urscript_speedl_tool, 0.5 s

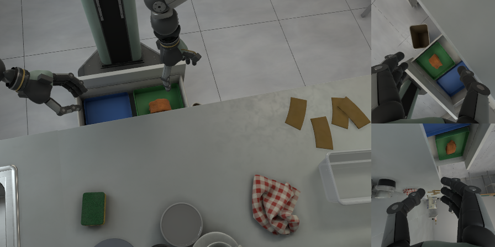R -259 821 389, 71 71 3, -5 0 100, 32, tips 0 -26 145, 23 24 147, 0 24 147, -23 24 147. L 38 889 528, 20 97 -12, -53 1 -85, 106, tips 0 62 145, 23 -66 146, 0 -61 147, -23 -66 146. Base. Camera 1786, 7 93 36, 100 -7 0

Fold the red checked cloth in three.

speedl(in_tool([0.000, 0.000, 0.000, 0.00, 0.00, 0.00]), a=5) # right
rq_move(190) # right
set_thumb([0.000, 0.000, 0.000]) # right
set_index([0.000, 0.000, 0.000]) # right
set_middle([0.000, 0.000, 0.000]) # right
set_ring([0.000, 0.000, 0.000]) # right
speedl(in_tool([0.000, 0.000, 0.000, 0.00, 0.00, 0.00]), a=5) # left
rq_move(0) # left
set_thumb([0.000, 0.016, -0.004]) # left
set_index([0.000, -0.053, -0.027]) # left
set_middle([0.000, -0.016, -0.002]) # left
set_ring([0.000, -0.050, -0.029]) # left
set_base([0.000, 0.000, 0.000])
